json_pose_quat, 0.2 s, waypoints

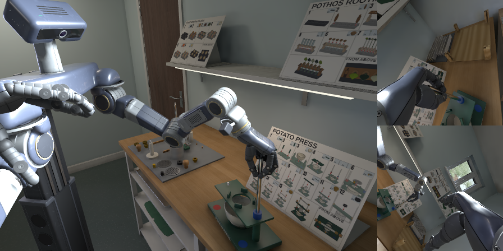R 320 -362 539, 67 23 -71, 36 73 58, 96, tips 15 -12 123, 21 106 124, 4 106 125, -13 107 122, -28 104 102. L 642 -13 281, -1 0 -100, -99 12 1, 4, tips 18 -39 124, 23 -52 124, 6 -62 125, -10 -40 60, -22 -39 54. Base. Camera 569 -629 675, -19 91 -37, 98 18 -6
{"right": {"position": [0.320, -0.362, 0.539], "rotation": [0.306, 0.284, 0.879, 0.231], "gripper": 0.096, "thumb": [0.015, -0.012, 0.123], "index": [0.021, 0.106, 0.124], "middle": [0.004, 0.106, 0.125], "ring": [-0.013, 0.107, 0.122], "little": [-0.028, 0.104, 0.102]}, "left": {"position": [0.642, -0.013, 0.281], "rotation": [0.002, 0.664, -0.748, -0.003], "gripper": 0.004, "thumb": [0.018, -0.039, 0.124], "index": [0.023, -0.052, 0.124], "middle": [0.006, -0.062, 0.125], "ring": [-0.010, -0.040, 0.060], "little": [-0.022, -0.039, 0.054]}, "base": [0.000, 0.000, 0.000]}

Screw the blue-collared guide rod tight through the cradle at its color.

{"right": {"position": [0.321, -0.361, 0.539], "rotation": [0.306, 0.284, 0.879, 0.230]}, "left": {"position": [0.644, -0.014, 0.282], "rotation": [0.003, 0.830, -0.557, -0.003], "gripper": 0.000, "thumb": [0.017, -0.055, 0.118], "index": [0.022, -0.046, 0.122], "middle": [0.006, -0.054, 0.122], "ring": [-0.010, -0.041, 0.062], "little": [-0.021, -0.040, 0.056]}}
